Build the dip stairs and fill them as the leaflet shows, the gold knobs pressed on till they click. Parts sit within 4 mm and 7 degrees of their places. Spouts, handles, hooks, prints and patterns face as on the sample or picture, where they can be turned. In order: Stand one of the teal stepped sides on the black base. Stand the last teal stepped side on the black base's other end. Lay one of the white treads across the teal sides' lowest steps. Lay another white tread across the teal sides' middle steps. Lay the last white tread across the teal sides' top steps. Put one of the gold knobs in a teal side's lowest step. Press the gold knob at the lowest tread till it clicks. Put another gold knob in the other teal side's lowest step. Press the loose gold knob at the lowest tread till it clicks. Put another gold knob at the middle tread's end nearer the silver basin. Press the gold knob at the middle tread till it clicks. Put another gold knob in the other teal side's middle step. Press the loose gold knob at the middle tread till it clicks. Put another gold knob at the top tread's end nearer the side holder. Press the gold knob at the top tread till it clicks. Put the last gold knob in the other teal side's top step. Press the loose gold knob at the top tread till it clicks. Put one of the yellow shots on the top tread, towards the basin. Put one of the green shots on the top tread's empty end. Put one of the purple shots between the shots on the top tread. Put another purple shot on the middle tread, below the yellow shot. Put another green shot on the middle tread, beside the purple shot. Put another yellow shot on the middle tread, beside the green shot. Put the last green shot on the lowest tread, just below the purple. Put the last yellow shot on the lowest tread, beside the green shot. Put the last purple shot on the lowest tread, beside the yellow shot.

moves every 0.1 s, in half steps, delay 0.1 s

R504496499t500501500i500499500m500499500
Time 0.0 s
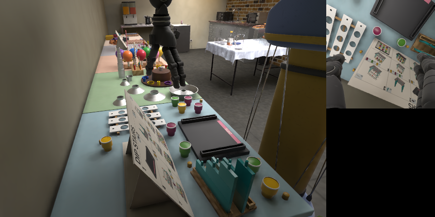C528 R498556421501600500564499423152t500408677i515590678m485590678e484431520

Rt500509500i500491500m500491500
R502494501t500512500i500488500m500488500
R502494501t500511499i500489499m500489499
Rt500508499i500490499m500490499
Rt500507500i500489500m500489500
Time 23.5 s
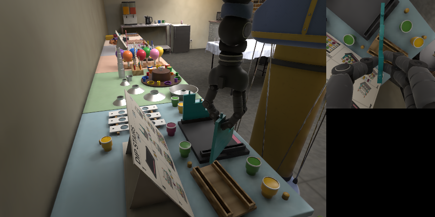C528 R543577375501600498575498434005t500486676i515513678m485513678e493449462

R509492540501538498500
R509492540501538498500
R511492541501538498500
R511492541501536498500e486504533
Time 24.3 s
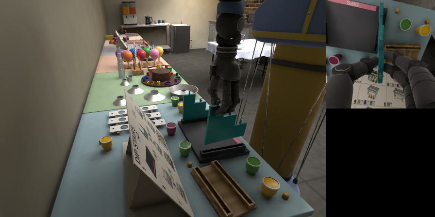C528 R546576392501600497531497405005t500486676i515513678m485513678e487453476

R503538509
R502524501500502500500
hold
hold
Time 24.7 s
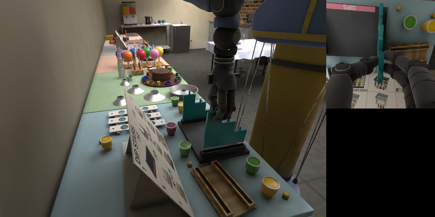C528 R546585395502600497522497402005t500486676i515513678m485513678e486460478

hold
R504496501
hold
hold
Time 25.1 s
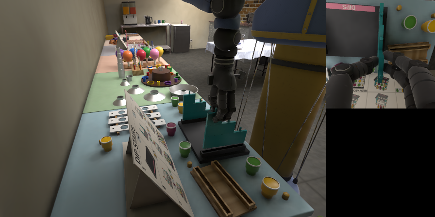C528 R547585395501600497522497402005t500486676i515513678m485513678e486460478

hold
R502500499
R501504498
R501508498
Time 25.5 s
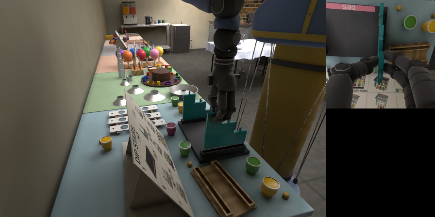C528 R547585394501600497522497402005t500486676i515513678m485513678e486461478

R502506499
R502506499e501500498
R502504499e500502500
R504504501e499504502
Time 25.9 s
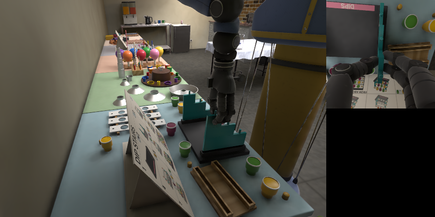C528 R546587394502600497522497402005t500486676i515513678m485513678e487462477

R506504502e499506504
R506504502
R504504499
R501508498501500498500
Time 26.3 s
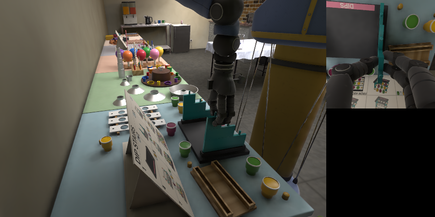C528 R547589394501600497522497402005t500486676i515513678m485513678e487462477

R498512499501500496500
R496514499501500496500
R496514499501500496500
hold
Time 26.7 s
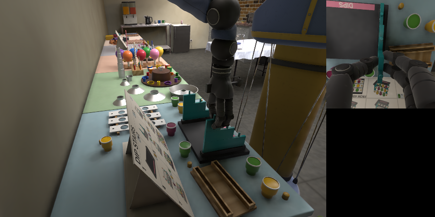C528 R546592394503600497522497402005t500486676i515513678m485513678e487465478

R502500501
hold
hold
Rt500507498i500494498m500495498
Rt500501500i500499500m500499500
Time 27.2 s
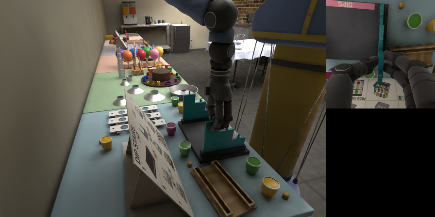C528 R546594394504600498522497402005t500486676i515513678m485513678e487466478

R502496499t500499500i500501500m500502500
Rt500497500i500503500m500503500
Rt500496499i500504499m500504499
Rt500494500i500507500m500506500
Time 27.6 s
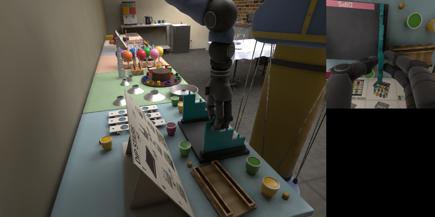C528 R546593394504600498522497402010t500483677i515515678m485516678e487466478

Ri500506500
hold
R502496501
R502486501m500501500
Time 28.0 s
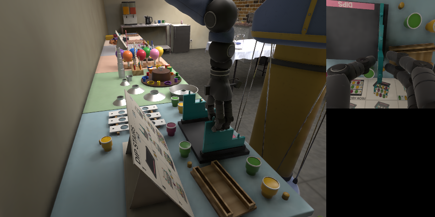C528 R546593394505600498522497402021t500478677i515521678m485521678e487466478

R504472501
R504452499
R501436502t500496500i500504500m500504500
R490424514t500487500i500512500m500512500
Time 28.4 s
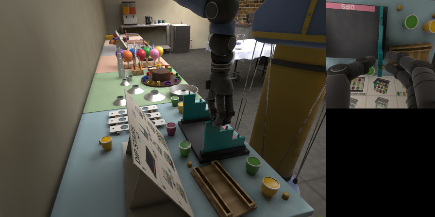C528 R546586394505600498522497402022t500478677i515522678m485521678e486463479

R474424530t500480500i500519500m500520500
R453456551
R436492568502498501500m500510500e476480587
R429518577e478494594
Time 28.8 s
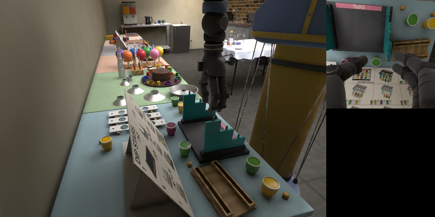C528 R538575402504600498522497402059t500459677i515539678m485540678e483454489

R429526575e482506593
R431532575e484514593
R429530575501498502500
R431530577
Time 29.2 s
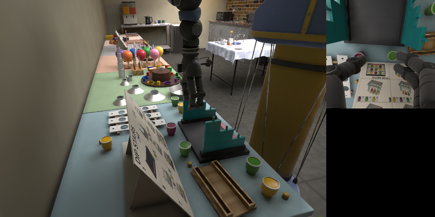C528 R522581418504600498523497403062t500457677i515541678m485541678e479454508

R431528575499498502500e496512597
R429530577e499508592
R429528575
R431530575501498502500
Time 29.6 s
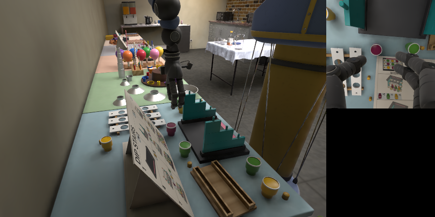C528 R507588434504600498524497403062t500457677i515541678m485541678e478456528

R431528575
R429530575e509508574
R431530575e511506574
R429528575499498502500e512504571
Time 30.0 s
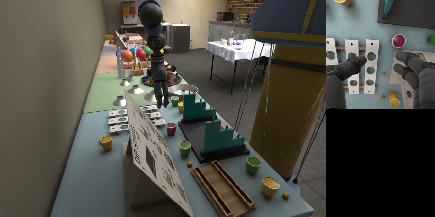C528 R492595450503600498525497403062t500457677i515541678m485541678e479459545

R431528575
R429528575501498502500
R431528575
R431528575501498502500e514508550
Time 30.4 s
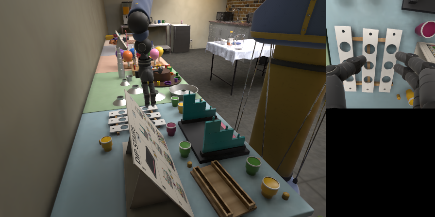C528 R476602466503600498527498404062t500457677i515541678m485541678e482460559

R429528575499498504500e515504548
R431530575e512508537
R434534574
R447544559
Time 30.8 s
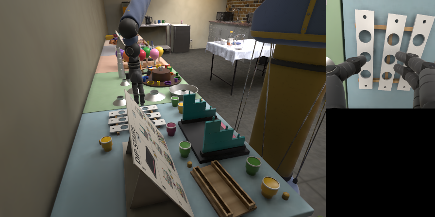C528 R461609482502600498528498404062t500457677i515541678m485541678e485461569

R460554542
R481546521
R496530507
R502514501
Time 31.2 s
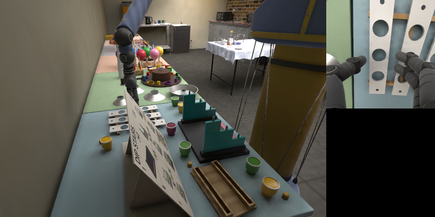C528 R453619490502600498527497404062t500457677i515541678m485541678e486465571

hold
hold
hold
R501504502502498501500
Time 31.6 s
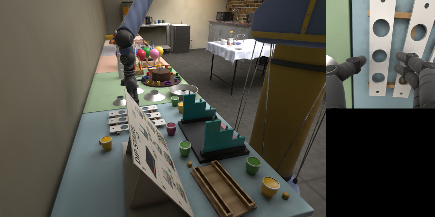C528 R453620490501600498527498404062t500457677i515541678m485541678e486467571

R500514506
R500526506e495512482
R503530505
R504528501
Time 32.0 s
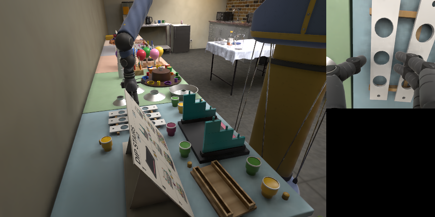C528 R453625491501600499528499404062t500457677i515541678m485541678e486468569

R504520501t500504500i500495500m500496500
R502510499t500505500m500495500
R502502499t500505500i500494500m500495500
Rt500505500i500494500m500495500
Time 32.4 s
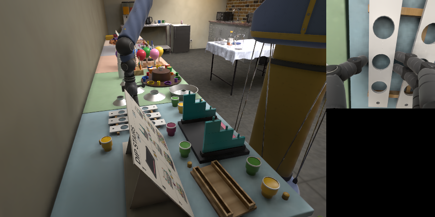C528 R453629491501600499528498404055t500460677i515538678m485538678e485470567

Rt500505500i500494500m500495500
Rt500501500i500499500m500499500
Rt500504499i500497499m500497499
Rt500508498i500494498m500495499
Rt500511497i500492498m500492498
R502494501i500492498
R502484501t500511497i500491498
R502470499
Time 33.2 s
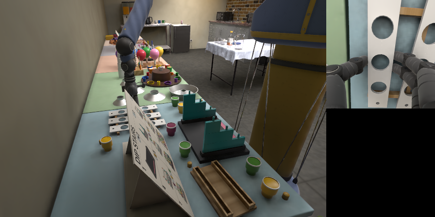C528 R453629491501600499528498404049t500463676i515535678m485535678e485470567

R502448499t500510498
R502428499
R502406499e505460525
R506390500e505452525
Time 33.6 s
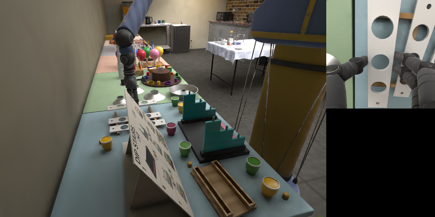C528 R453618491501600498528498404049t500463676i515535678m485535678e486466572

R514384494501496498500
R527388487501490498500
R544396478502484499500
R560406466502478501500e503464505
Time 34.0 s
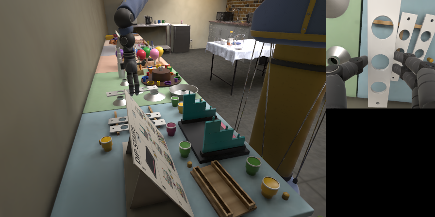C528 R457594489501600498533498406049t500463676i515535678m485535678e489456579

R578426457502470499500
R590444452502466499500
R597464448502464499500
R602480447501462498500e485490460
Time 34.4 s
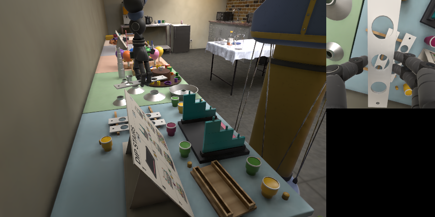C528 R473580481500600499552499415049t500463676i515535678m485535678e489450579

R602486445501462498500
R602488447501462498500
R604488446501462498500
R602488447501462498500e481492432
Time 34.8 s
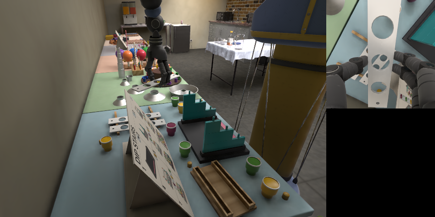C528 R493578470501600500574499432049t500463676i515535678m485535678e485448569

R602488447501462498500
R600488447500462500500
R602490447501462498500
R602488447501462498500e487494406
